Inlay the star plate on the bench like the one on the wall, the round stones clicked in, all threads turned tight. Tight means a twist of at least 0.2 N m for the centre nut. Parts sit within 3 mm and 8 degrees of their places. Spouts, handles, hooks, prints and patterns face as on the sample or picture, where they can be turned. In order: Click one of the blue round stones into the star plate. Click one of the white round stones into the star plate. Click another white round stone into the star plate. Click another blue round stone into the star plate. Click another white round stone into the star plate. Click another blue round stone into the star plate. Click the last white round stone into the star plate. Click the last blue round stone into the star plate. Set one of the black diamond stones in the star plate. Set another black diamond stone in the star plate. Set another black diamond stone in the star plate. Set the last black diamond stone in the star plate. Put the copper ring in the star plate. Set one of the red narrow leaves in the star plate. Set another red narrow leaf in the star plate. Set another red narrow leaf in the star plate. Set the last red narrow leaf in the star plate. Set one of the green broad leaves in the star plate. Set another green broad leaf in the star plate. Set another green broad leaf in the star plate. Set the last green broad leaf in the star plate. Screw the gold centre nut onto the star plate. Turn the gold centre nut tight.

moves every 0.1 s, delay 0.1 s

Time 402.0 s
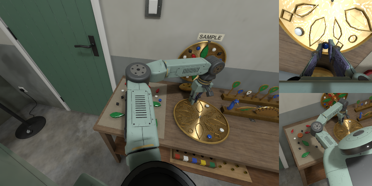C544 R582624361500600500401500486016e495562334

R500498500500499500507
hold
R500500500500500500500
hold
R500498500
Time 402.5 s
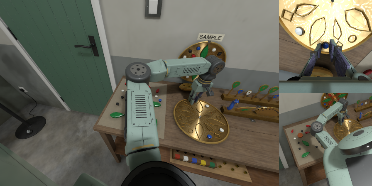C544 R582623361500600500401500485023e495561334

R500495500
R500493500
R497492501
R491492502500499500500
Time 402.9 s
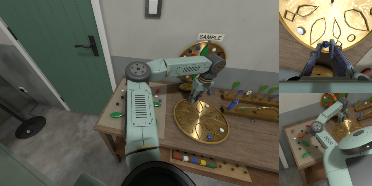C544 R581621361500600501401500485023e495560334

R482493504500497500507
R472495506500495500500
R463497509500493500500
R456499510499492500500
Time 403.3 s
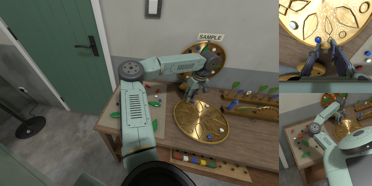C544 R571618364501600501402501479030e485559332

R451499512499491501500
R450500511500491501500
R450500511500491500500
R450501511500491500500
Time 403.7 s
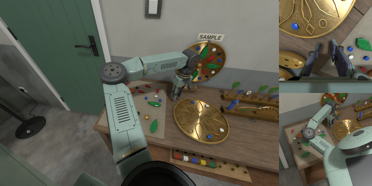C544 R550618368500600501406501466030e469558327

R453501511500492501500
R456502510500492501500
R463501509499493500500
R471502507499495500500
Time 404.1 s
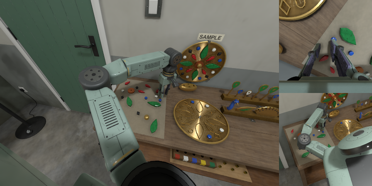C544 R534619372500600501410500457030e460558322

R479502505500496501500
R487502503
R493501502
R496500501500499500500
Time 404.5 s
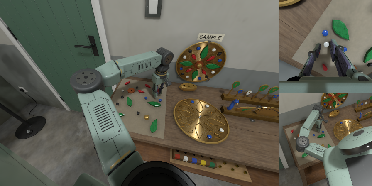C544 R526619374500600500412500453030e454559319

hold
R499500500
hold
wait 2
R500503500
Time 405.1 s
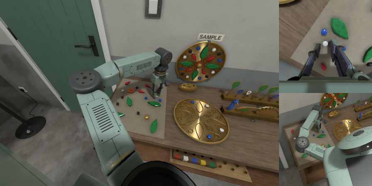C544 R525619374500600500412500452030e454559318

R500506501
R501508501
R501509500
R500509500
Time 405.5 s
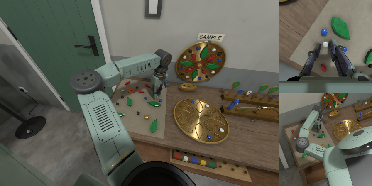C544 R525622374500600500412500452030e454561319

R500508500500501500500
R500505500
R500503500
hold
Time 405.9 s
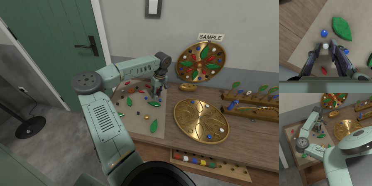C544 R525625374500600500412500453030e454562319

hold
R500500500500500500478
hold
hold
hold
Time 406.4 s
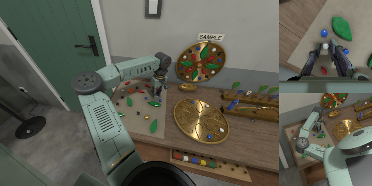C544 R525625374500600500412500453025e454562319

hold
hold
hold
hold
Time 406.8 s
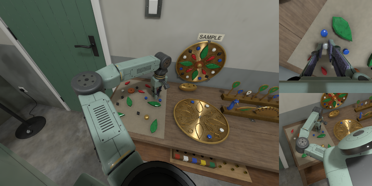C544 R525625374500600500412500453017e454562319

hold
hold
R500498500
R500495500
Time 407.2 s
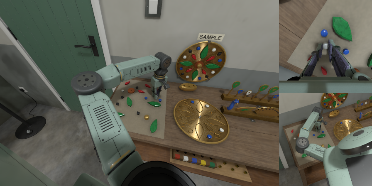C544 R525625374500600500412500453017e454562319

R500491500
R501489499500499500500
R505488497500498500500
R512488494499496500500
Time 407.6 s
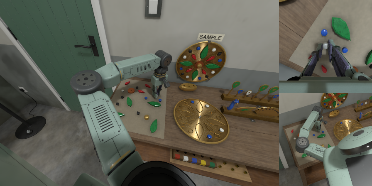C544 R525621374500600500412500452017e454560319

R521491488499493500500
R529494483500490500500
R536496479500488500500
R542498476500487500500
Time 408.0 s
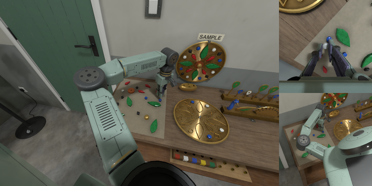C544 R535618368500600500418500442017e460556321

R542500476500486500500
R539501478500487499500
R533502481500489499500
R528503483500491499500
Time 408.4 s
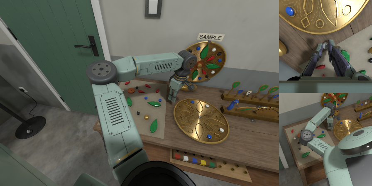C544 R552618359500600500431500428017e469554326

R522504487500493500500
R517504490500494500500
R511503494500496500500
R507503496499498499500
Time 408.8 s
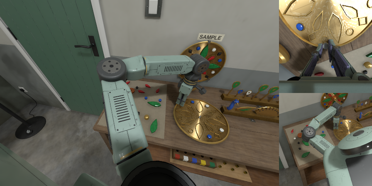C544 R560619354500600500438500422017e474553327

R504502498499499499500
R502501499500499500500
hold
hold
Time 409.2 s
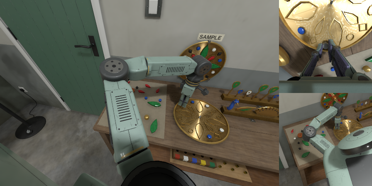C544 R562620353500600500440500420017e475554328

R500501500
hold
hold
hold
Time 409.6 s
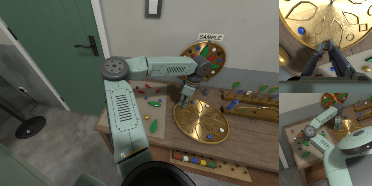C544 R562620353500600500440500420017e475554328

hold
R500502500
R500504500
R500506500
R500506500
R500505500
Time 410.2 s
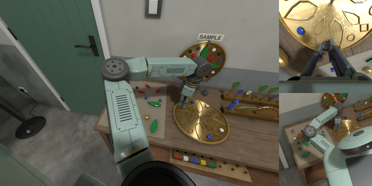C544 R562622353500600500440500420017e475555328

R500504500
R500504500
R500504500
R500505500
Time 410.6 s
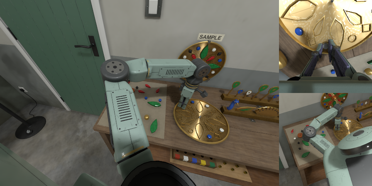C544 R562623353500600500440500420017e475555329

R500508500
R500509500
R500511500
R500511500
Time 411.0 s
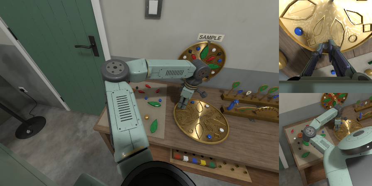C544 R562624353500600500440500420017e476556329

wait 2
R500507500
R500503500
R500500500
R500498500
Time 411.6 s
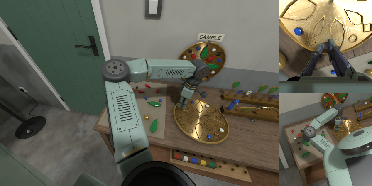C544 R562624353500600500440500420017e476556329

hold
hold
R500500500
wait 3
R500500500500500500510
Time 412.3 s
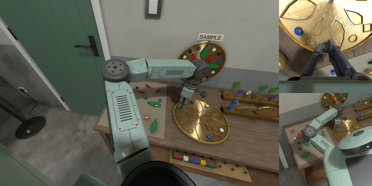C544 R562624353500600500440500420017e476556329

R500500500500500500506
hold
hold
R500499500
R500496500
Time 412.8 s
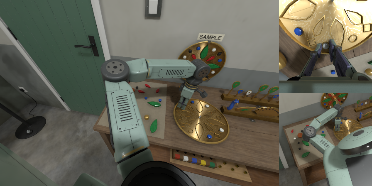C544 R562624353500600500440500420023e476556329

R500494500
R500492500
R498492501
R493492502
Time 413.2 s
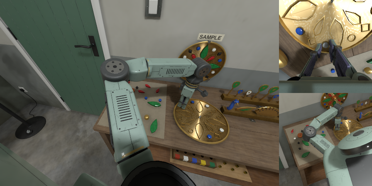C544 R562621353500600500440500420023e475554328

R485493505500500500507
R475494508
R466496511500501500500
R459498513
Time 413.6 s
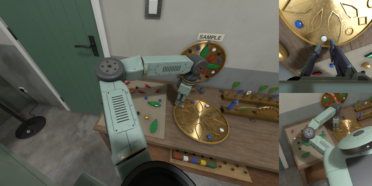C544 R556619355500600500440500420029e471553326

R454500515500501500500
R452500515
R452500515500501500500
R453500516
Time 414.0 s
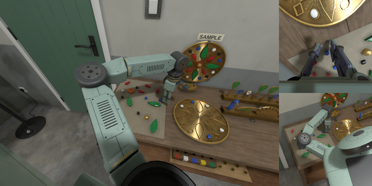C544 R538618361500600500439500421030e457554319

R455501515500501500500
R458501514
R462502512500501501500
R471502510
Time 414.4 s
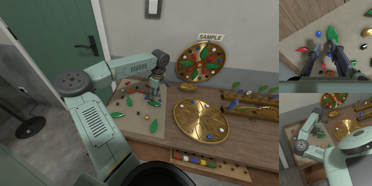C544 R517618368501600500438501422030e445557311

R478502507
R485501505
R491501503
R496501501
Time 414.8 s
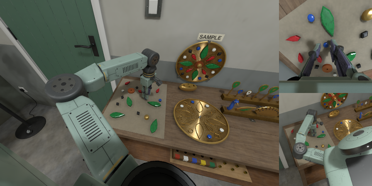C544 R508619370500600500437500422030e442557308

hold
R500500500
hold
hold
R500503501
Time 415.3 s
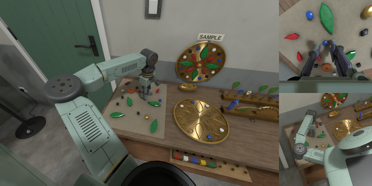C544 R507619371500600500437500422030e442557308

R500506501500501500500
R501509501
R501510500
R500509500
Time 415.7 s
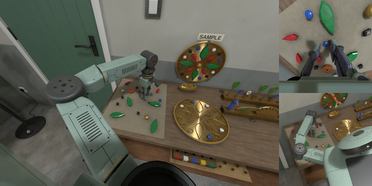C544 R508622371500600500436500423030e442559309

R500508500
R500505500
R500503500
hold
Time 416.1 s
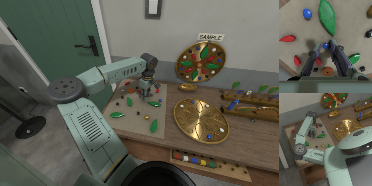C544 R508625371500600500437500423030e442560309

R500500500500500500478
hold
hold
hold
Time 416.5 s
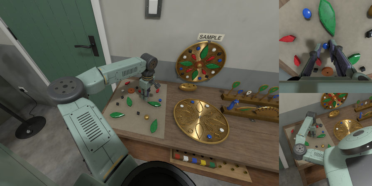C544 R508625371500600500437500423018e442560309

hold
hold
hold
hold
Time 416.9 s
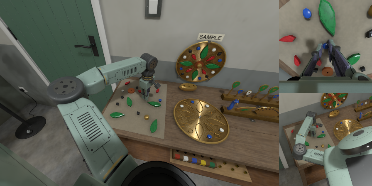C544 R508625371500600500437500423017e442560309

hold
hold
R500498500
R500495500
R500491500
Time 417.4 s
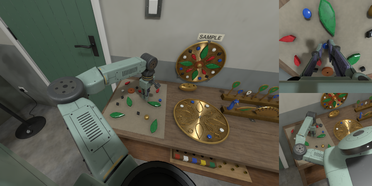C544 R508625371500600500437500423017e442560309

R501489500
R506489498
R513489495
R523491491
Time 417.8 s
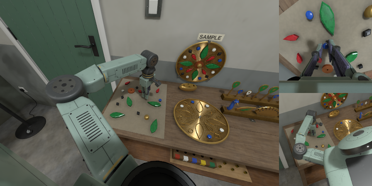C544 R508620371500600500437500423017e443558309

R532493488
R541496486500499500500
R546498484
R549499482
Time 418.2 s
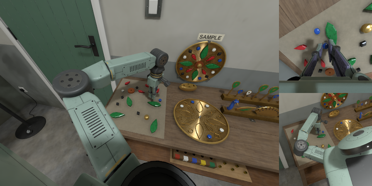C544 R521617366500600500437500422017e448555313

R548500482
R548500482
R549500482500499499500
R548500482
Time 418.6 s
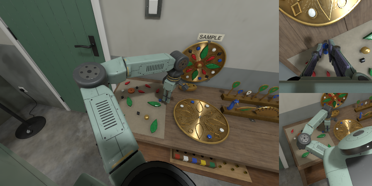C544 R544617358499600500437500422017e463553322

R549500482
R548500483
R549500482
R548500483500499500500
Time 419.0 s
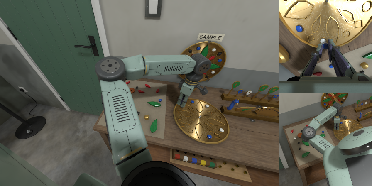C544 R562617351500600500438500422017e475553328

R549500482
R548500482
R547500482500499499500
R545500484
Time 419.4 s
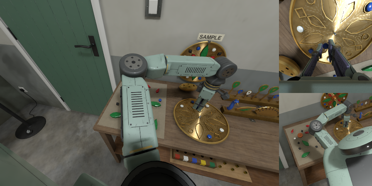C544 R583617344499600500439499421017e493552332

R542501485
R537502486
R532503488
R523504492
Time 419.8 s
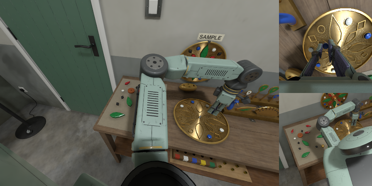C544 R602618337500600500439499420017e513553332

R518504494
R512503496
R508503497
R505502498
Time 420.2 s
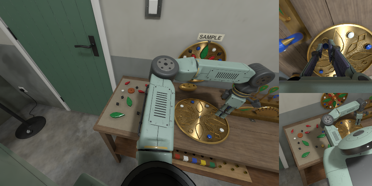C544 R608619334500600500439500420017e518554332

hold
R500501500
hold
R500500500
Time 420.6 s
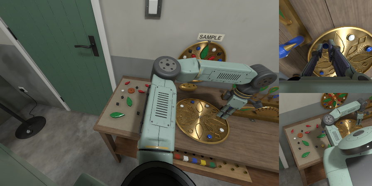C544 R610620334500600500439500420017e519555332

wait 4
R500502500
R500504500
R500506500
R500506500
